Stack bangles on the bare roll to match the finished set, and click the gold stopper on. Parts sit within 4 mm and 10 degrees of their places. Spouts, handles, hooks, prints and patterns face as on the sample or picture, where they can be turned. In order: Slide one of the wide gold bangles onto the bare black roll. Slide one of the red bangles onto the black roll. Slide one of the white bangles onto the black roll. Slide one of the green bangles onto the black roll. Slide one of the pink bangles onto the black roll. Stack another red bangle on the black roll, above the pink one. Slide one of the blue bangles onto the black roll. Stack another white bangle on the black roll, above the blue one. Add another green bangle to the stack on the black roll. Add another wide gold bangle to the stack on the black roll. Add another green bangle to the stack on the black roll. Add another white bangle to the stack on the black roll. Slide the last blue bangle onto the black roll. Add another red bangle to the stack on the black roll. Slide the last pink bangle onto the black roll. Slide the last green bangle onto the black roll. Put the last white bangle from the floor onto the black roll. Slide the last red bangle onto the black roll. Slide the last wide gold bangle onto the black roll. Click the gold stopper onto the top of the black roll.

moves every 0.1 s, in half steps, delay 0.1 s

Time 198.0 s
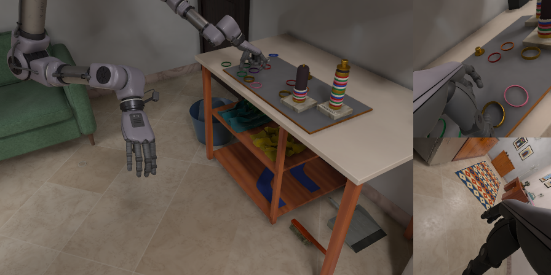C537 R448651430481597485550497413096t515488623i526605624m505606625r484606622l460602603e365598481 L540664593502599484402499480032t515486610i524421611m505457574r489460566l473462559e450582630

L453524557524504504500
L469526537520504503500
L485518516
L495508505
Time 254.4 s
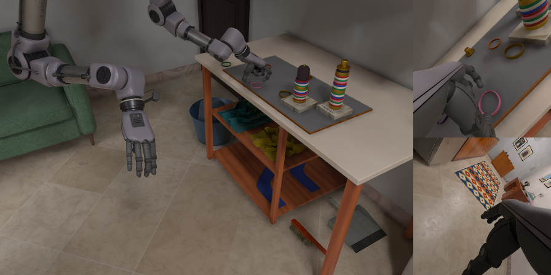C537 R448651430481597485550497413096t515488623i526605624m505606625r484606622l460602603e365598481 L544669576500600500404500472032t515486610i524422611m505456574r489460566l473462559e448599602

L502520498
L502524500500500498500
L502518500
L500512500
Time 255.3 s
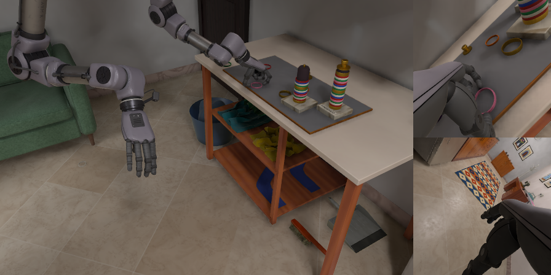C537 R448651430481597485550497413096t515488623i526605624m505606625r484606622l460602603e365598481 L545674576501600500404501472032t515486610i524421611m505456574r489460566l473462559e449600601

L500504502t500495499
L500504500t500500501i500501500
Lt501498500i500502499m500500498r500500498l500500499
Li500502500m500500497r500500497l500500497
Lt501496499i500504499m500500497
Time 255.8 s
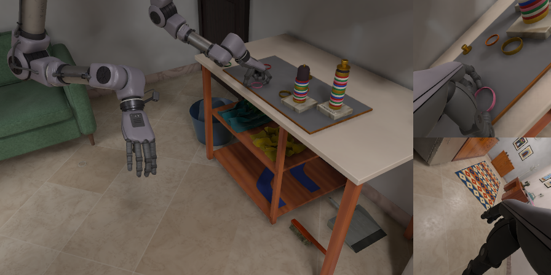C537 R448651430481597485550497413096t515488623i526605624m505606625r484606622l460602603e365598481 L545674576501600500404501472029t515484608i524424609m505456574r489460566l473462559e449600600

Lm500500497r500500497
L498500500m500500497r500500497l500499498
L498480500
L500456498
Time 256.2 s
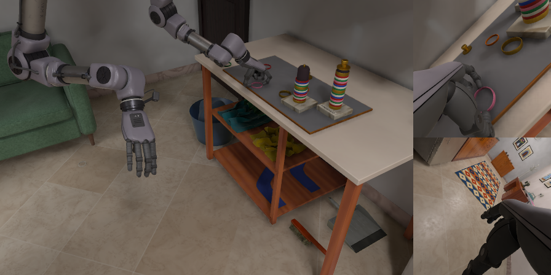C537 R448651430481597485550497413096t515488623i526605624m505606625r484606622l460602603e365598481 L545674576501600500404501472028t515483608i524424609m505456570r489460562l473462556e449600600

L505426497t500497500m500500498r500499499l500500499
L510408492
L518400479
L528406466
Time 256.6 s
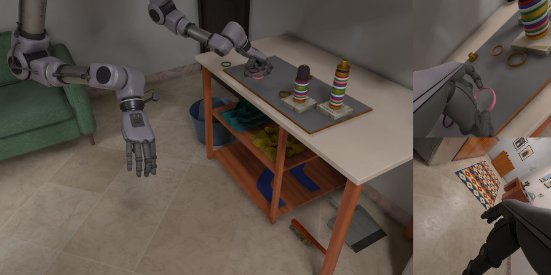C537 R448651430481597485550497413096t515488623i526605624m505606625r484606622l460602603e365598481 L545660575501600500404501472028t515483608i524424609m505456567r488459560l473461554e448599604

L545418451
L555430439
L563436432
L563440430
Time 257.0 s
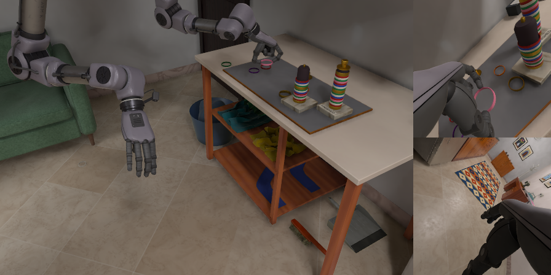C537 R448651430481597485550497413096t515488623i526605624m505606625r484606622l460602603e365598481 L554642566501600500404501472028t515483608i524424609m505456567r488459560l473462554e457602597

L565446430
L565456428
L570470425
L570486423
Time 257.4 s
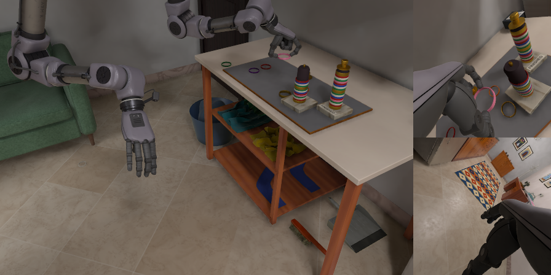C537 R448651430481597485550497413096t515488623i526605624m505606625r484606622l460602603e365598481 L567631551501600500404501472028t515483608i524424609m505456567r488459560l473462554e472605577

L561498432
L546506447
L528516470
L510522490
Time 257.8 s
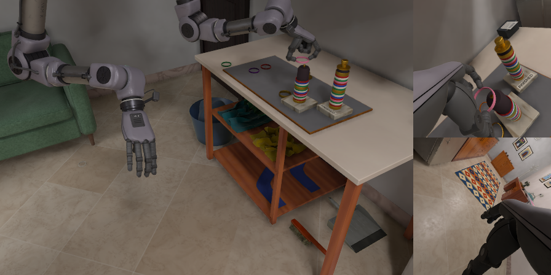C537 R448651429481597485550497413096t515488623i526605624m505606625r484606622l460602603e365598481 L580630537500600500404500472028t515483608i524424609m505456567r488459560l473462554e483603561

L500518502
L498508502
hold
hold
